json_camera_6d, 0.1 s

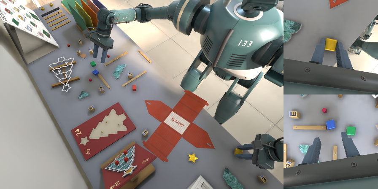R -217 -185 977, -27 78 57, -76 -54 37, 46. L 388 225 755, -41 29 87, 40 -80 45, 25. Base. Camera 816, -6 -50 -86
{"right": {"position": [-0.217, -0.185, 0.977], "rotation": [-0.593, 0.329, -0.734, -0.757, -0.537, 0.371], "gripper": 0.046}, "left": {"position": [0.388, 0.225, 0.755], "rotation": [-0.824, -0.526, -0.213, 0.396, -0.801, 0.449], "gripper": 0.025}, "base": [0.000, 0.000, 0.000]}

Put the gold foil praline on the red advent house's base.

{"right": {"position": [-0.217, -0.185, 0.977], "rotation": [-0.593, 0.329, -0.735, -0.758, -0.537, 0.371], "gripper": 0.046}, "left": {"position": [0.387, 0.215, 0.736], "rotation": [-0.825, -0.523, -0.215, 0.392, -0.803, 0.450], "gripper": 0.024}, "base": [0.000, 0.000, 0.000]}
